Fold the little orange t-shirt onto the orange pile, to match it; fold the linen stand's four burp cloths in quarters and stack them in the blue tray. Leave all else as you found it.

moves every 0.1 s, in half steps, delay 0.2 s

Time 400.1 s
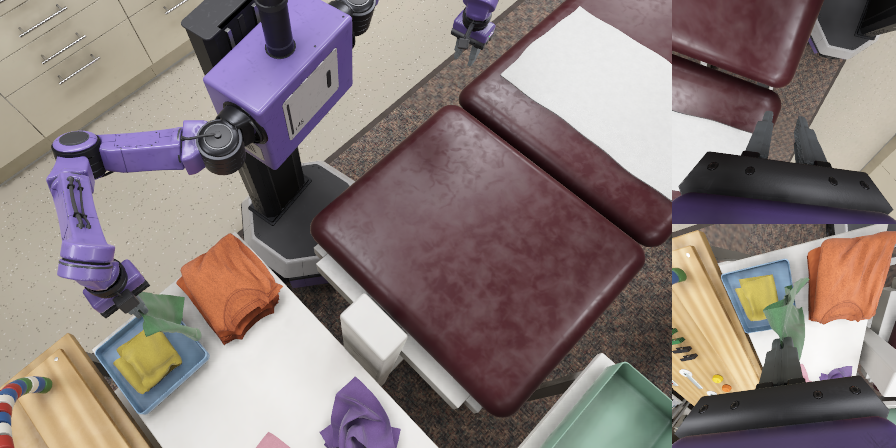C567 R394753305503599486573507568003e359732382 L579780486500600500420500560032e536735557

R461542463
R458540460501500501500
R458540460
R458540460
R457530459e507528476
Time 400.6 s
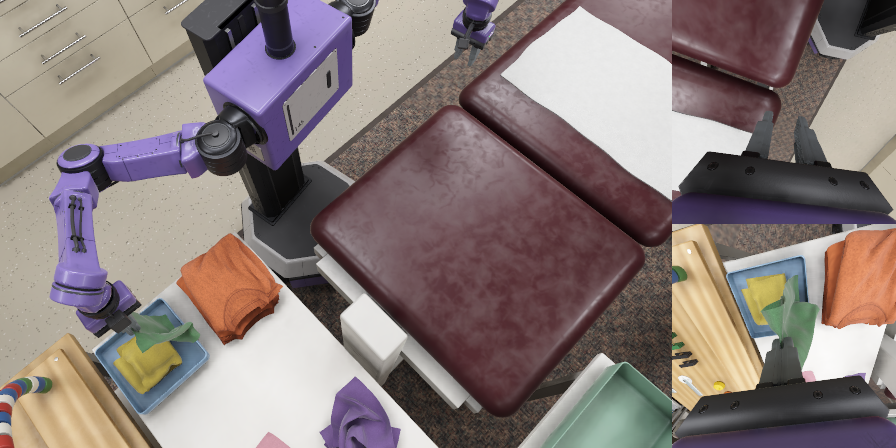C567 R386762297503599488573506568003e359738378 L579780486500600500420500560032e536735557

R454518459e508524472
R455510457
R455508457
R455506457
R457504459
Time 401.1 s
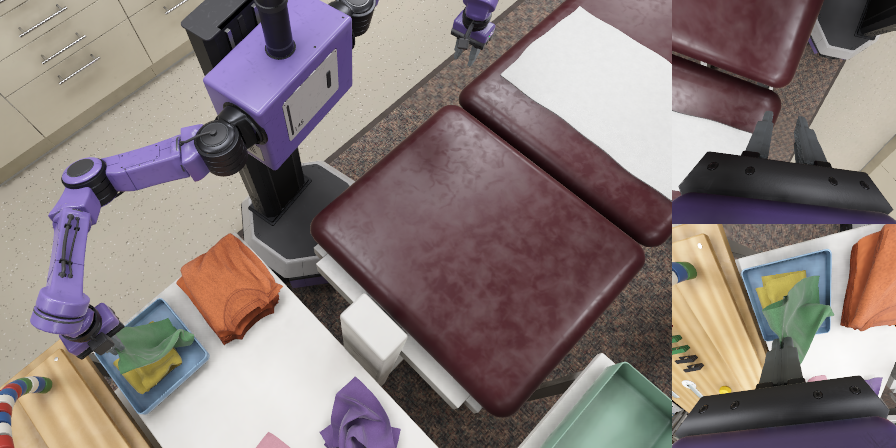C567 R377768288503599488573506568003e361743371 L579780486500600500420500560032e536735557

R470502471
hold
R496500496
hold
hold
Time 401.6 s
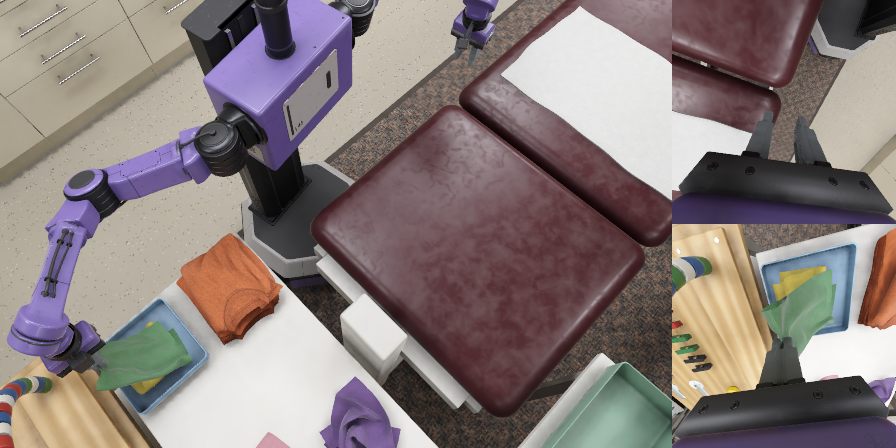C567 R370768282502599488573507568003e362743367 L579780486500600500420500560032e536735557

hold
R491506495501500501500
R486516492504500504500
R487536493504500507500
R496556502503500508500e500526503
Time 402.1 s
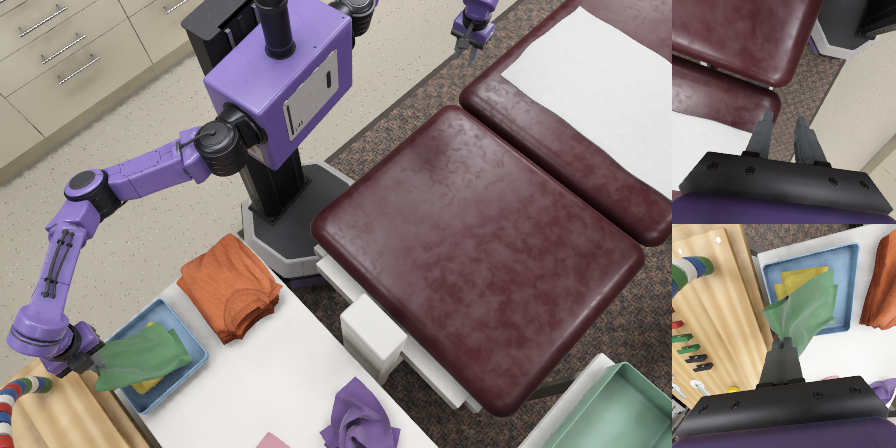C567 R369769281502599488573507568003e363743366 L579780486500600500420500560032e536735557

R502570507502500510500
R507574513502500510500
R516564518499500510500
R523554525496500510500
R530544529495500511500
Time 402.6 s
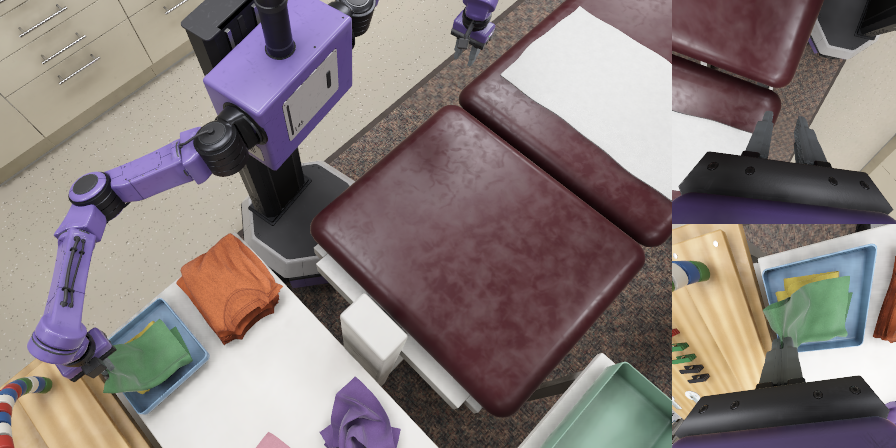C567 R369783283494599490573511568003e362749369 L579780486500600500420500560032e536735557

R532542533496500510500
R533540535496500510500
R530538532496500510500e495516528
R523526522
R512514511
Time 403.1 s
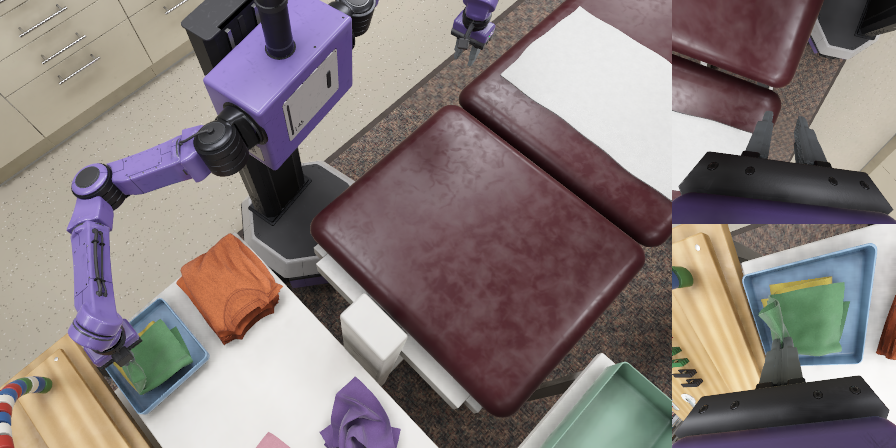C567 R376792289486598486571519567003e360752376 L579780486500600500420500560032e536735557

hold
hold
hold
R509508508494500506500
R520514517490500510500
R527520523488500513500
